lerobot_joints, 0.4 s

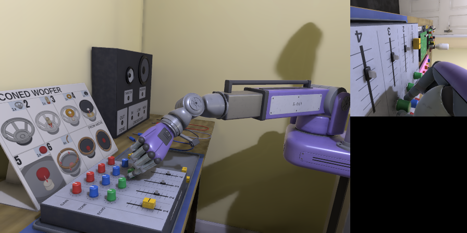R joints -53 88 115 27 -37 -93, 483 632 67, 65 31 -70, -43 90 0, 0, tips 15 34 121, 16 65 123, 7 32 71, -8 28 66, -17 31 57. Torso joints 561. Camera 172 1071 332, 42 -88 -22, -89 -44 7
{"j1.pos": -52.6, "j2.pos": 88.1, "j3.pos": 115.3, "j4.pos": 27.5, "j5.pos": -36.6, "j6.pos": -93.2, "grip.pos": 0, "thumb_x.pos": 15.3, "thumb_y.pos": 33.6, "thumb_z.pos": 121.2, "index_x.pos": 15.8, "index_y.pos": 64.5, "index_z.pos": 122.6, "middle_x.pos": 7.2, "middle_y.pos": 31.8, "middle_z.pos": 71.0, "ring_x.pos": -7.7, "ring_y.pos": 28.2, "ring_z.pos": 65.6, "little_x.pos": -16.7, "little_y.pos": 31.1, "little_z.pos": 57.0, "t1.pos": 561.0}

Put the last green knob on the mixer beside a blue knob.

{"j1.pos": -51.8, "j2.pos": 91.1, "j3.pos": 112.4, "j4.pos": 27.4, "j5.pos": -40.1, "j6.pos": -93.3, "grip.pos": 14, "thumb_x.pos": 15.3, "thumb_y.pos": 24.4, "thumb_z.pos": 121.2, "index_x.pos": 14.8, "index_y.pos": 71.1, "index_z.pos": 122.9, "middle_x.pos": 6.2, "middle_y.pos": 33.8, "middle_z.pos": 80.8, "ring_x.pos": -8.8, "ring_y.pos": 30.2, "ring_z.pos": 74.6, "little_x.pos": -17.9, "little_y.pos": 31.2, "little_z.pos": 65.4, "t1.pos": 561.1}
